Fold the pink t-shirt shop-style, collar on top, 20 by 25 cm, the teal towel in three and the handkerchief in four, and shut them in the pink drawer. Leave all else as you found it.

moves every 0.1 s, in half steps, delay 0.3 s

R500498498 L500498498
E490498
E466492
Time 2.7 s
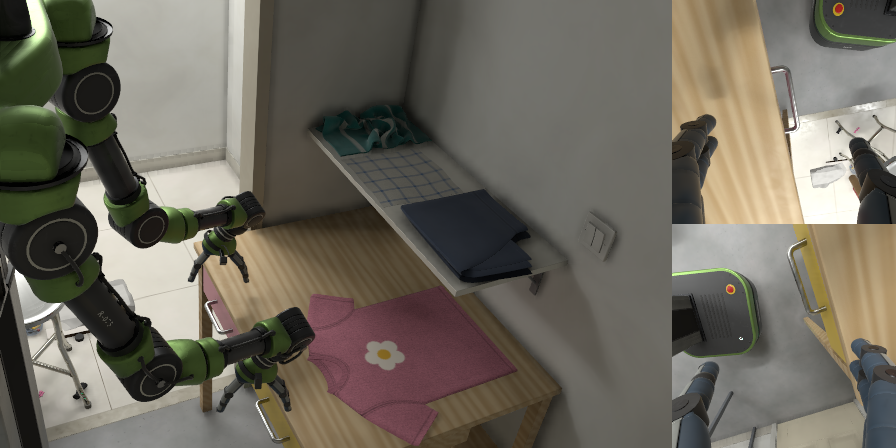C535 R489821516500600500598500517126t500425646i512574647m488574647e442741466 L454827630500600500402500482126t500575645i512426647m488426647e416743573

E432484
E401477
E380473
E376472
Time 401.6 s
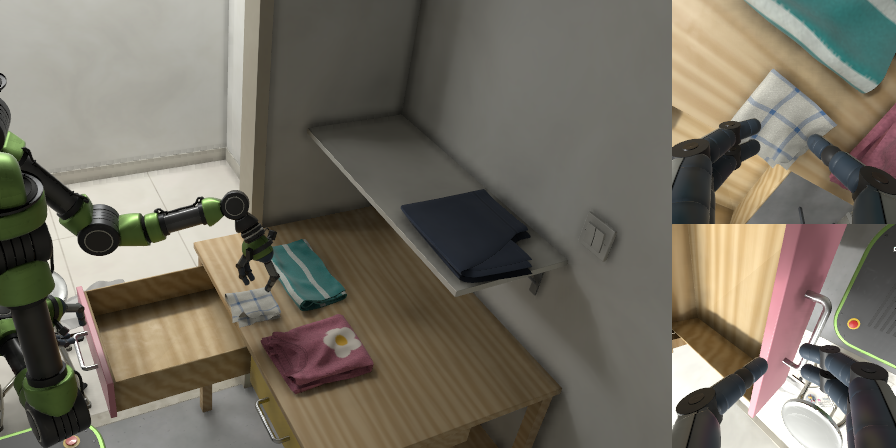C535 R369839581534584542446554435032t500475645i512524647m488524647e394797480 L482822620505600498584494445046t500532645i512469647m488469647e381782613

R534492498506508492500 L509508502502510501500
R540494500506508492500t500499500 L508506503503510502500t500501500
R548496504506508492500 L508506503503512502500
R552496504506510492500 L506508502502512504500
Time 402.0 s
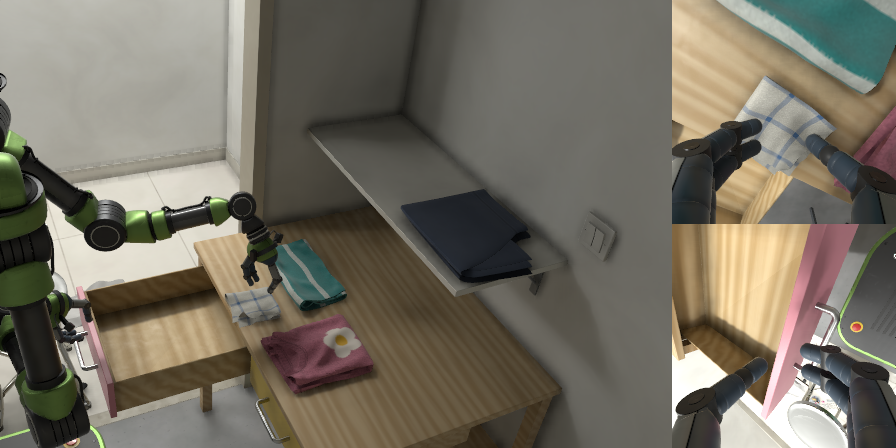C535 R374835580536584541445555437032t500475645i512524647m488524647e395796477 L484824621503600499579497439042t500530645i512471647m488471647e385778614

R555496507508510493500 L504508501500512503500
R560496508508510493500i500501500m500501500 L504508501502510501500
R561496509506508492500 L502508501503510502500
R561496512506508492500 L502506501503510502500
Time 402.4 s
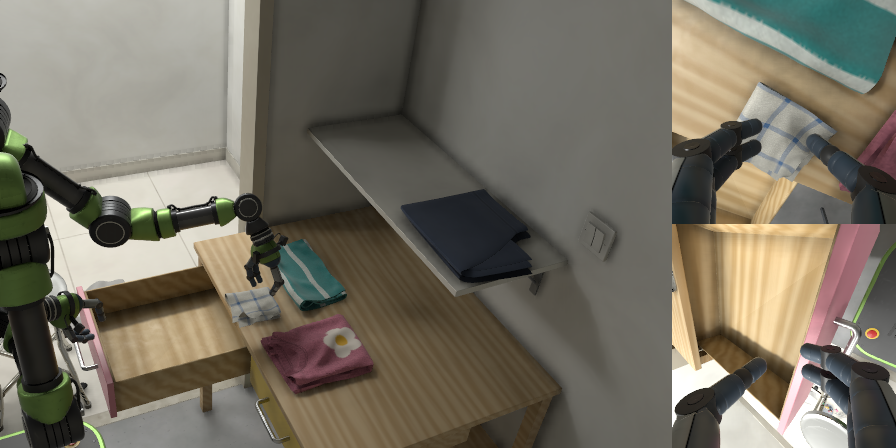C535 R383834581542581542444559442033t500474646i512524647m488524647e394795473 L486825622501600501575499433043t500531645i512470647m488470647e388776614

R561496512506508492500 L500506500502510501500
R560496513508508493500t500499500 L498508499502508501500
R559498515508508493500 L497508500
R557498514506508492500 L497508500
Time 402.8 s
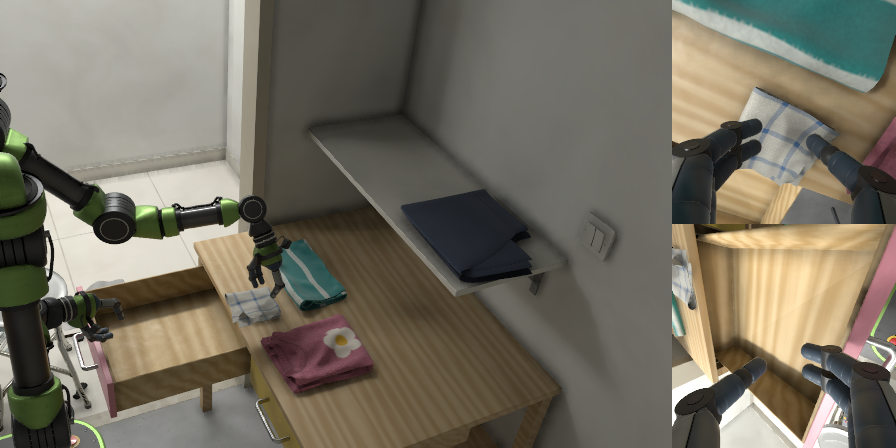C535 R394833582547577543443564448034t500474646i512525647m488525647e389794470 L487827622500600502570502429043t500531645i512470647m488470647e390773615

R555500514506508492500 L497508500
R550498513506508492500 L497508500
R547500514506506492500 L498510499
R547502514505504494500i500501500m500501500 L498510499
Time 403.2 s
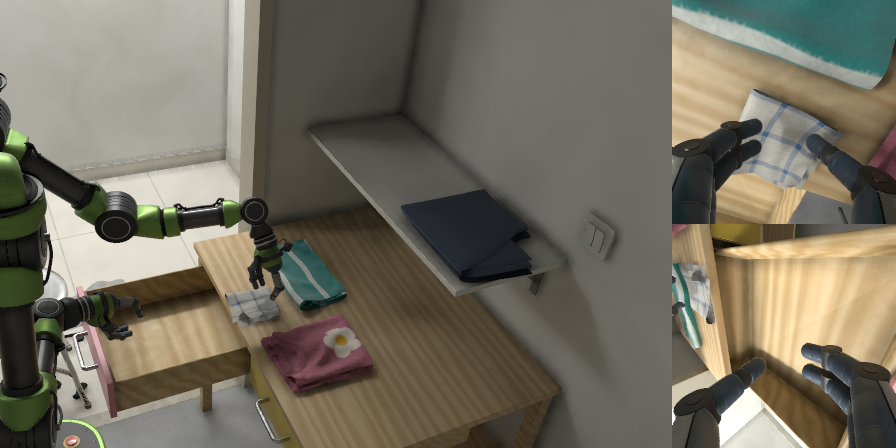C535 R406833585553573543443568453035t500473646i512525647m488525647e383795469 L487829622499600503567503426043t500531645i512470647m488470647e391772615

R546504515505504494500 L498510499
R545504514505504494500 L499508502
R545506514505504494500 L499508502
R545508514505504494500 L497508500
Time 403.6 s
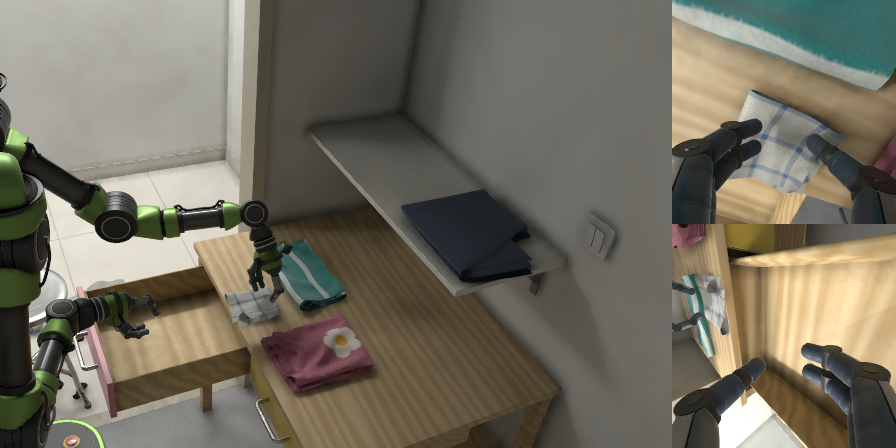C535 R415833588557570543445572458035t500473646i512526647m488526647e378796471 L487831622499600503567503426043t500531645i512470647m488470647e391772615

R545508514505504494500 L498508499
R543510513 L498510499
R542510514504502495500 L498508499
R542512514503504492500t500499500 L497508500
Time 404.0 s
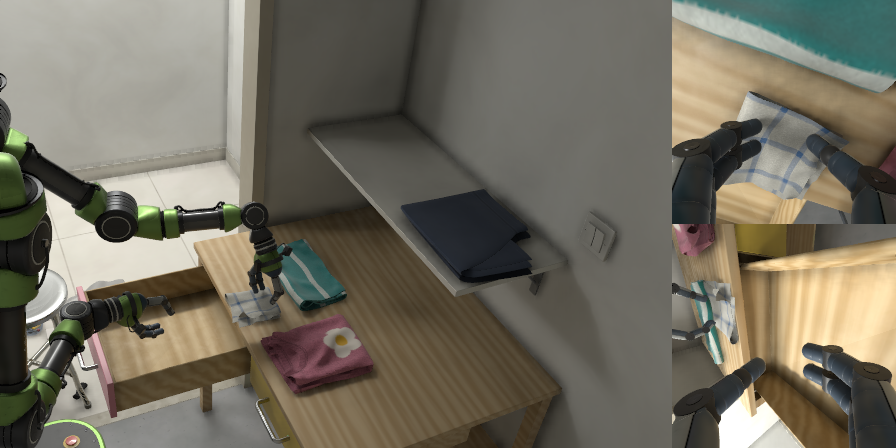C535 R424834591561566544446575461036t500473646i512526647m488526647e374797474 L487833622499600503567503426043t500531645i512470647m488470647e391772615

R542514514503504492500 L497508500
R542514517505504494500 L497508500
R541516516504504495500 L498508499
R539516518504502495500 L498506499
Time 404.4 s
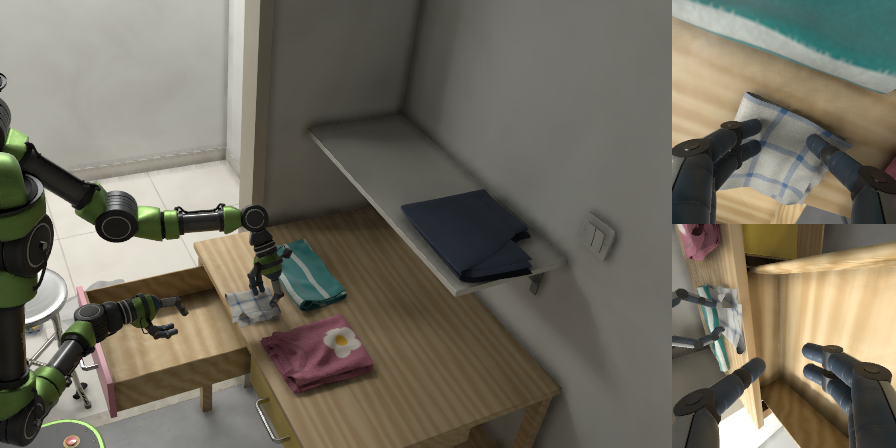C535 R433836593564563544448578464036t500473646i512526647m488526647e372798479 L487835622499600503567503426043t500531645i512470647m488470647e391772615

R539516518504502495500 L498506499
R537516518504502495500 L497506500
R524512511
R509504504502502497500
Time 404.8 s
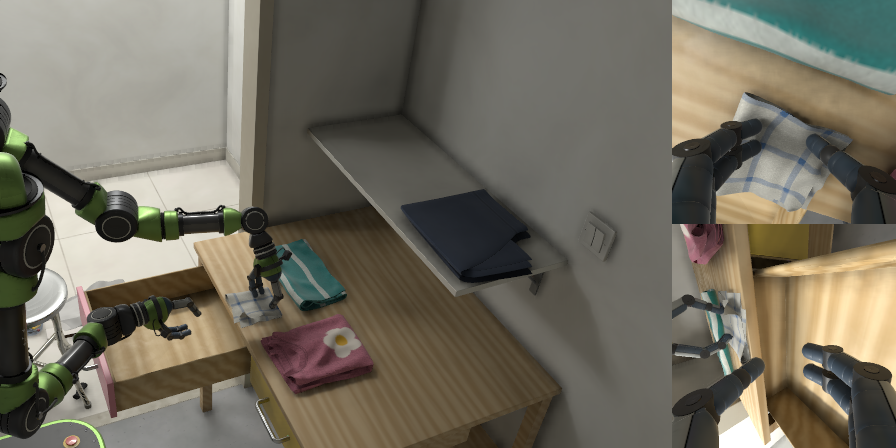C535 R440839596567560544450580467037t500472646i512526647m488526647e371800485 L487836622499600503567503426043t500531645i512470647m488470647e392772615

hold
R498498499 Lt500501500
hold
hold
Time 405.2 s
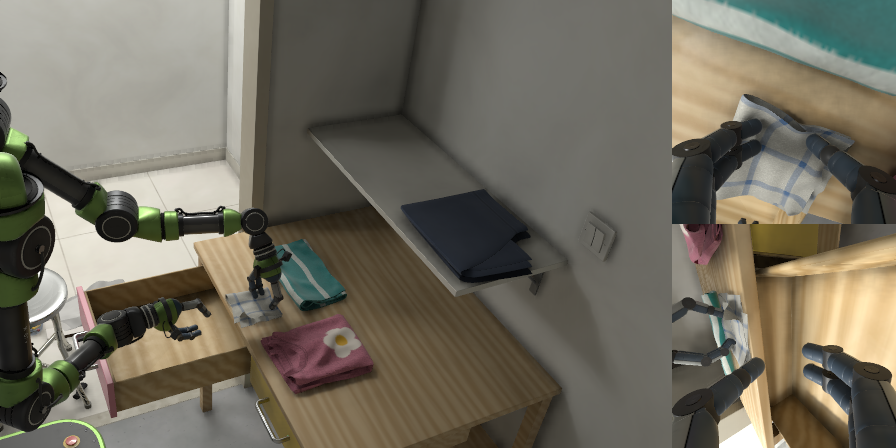C535 R446842599569558544451582469037t500472646i512526647m488526647e372800490 L487837622499600503567502426043t500531645i512470647m488470647e391772615

hold
L498500499
hold
L497502498
hold
L494500498t500501501
L492500497
L489500494
L486502492
